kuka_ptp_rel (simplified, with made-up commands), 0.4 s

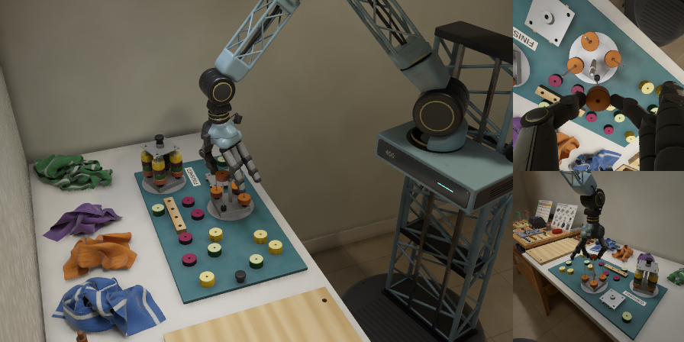R joints 59 37 34 109 -28 43 -120, 577 -338 177, -1 2 -100, -34 94 2, 36, tips 0 -32 176, 30 106 171, 0 28 178, -30 95 176. Torso joints 571. Camera 1273 897 1104, -46 -70 -55, -83 55 0

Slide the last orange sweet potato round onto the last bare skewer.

PTP_REL {A1 -2.88, A2 4.90, A3 -3.79, A4 0.48, A5 -3.64, A6 -5.42, A7 2.84}
GRIP(21.6)
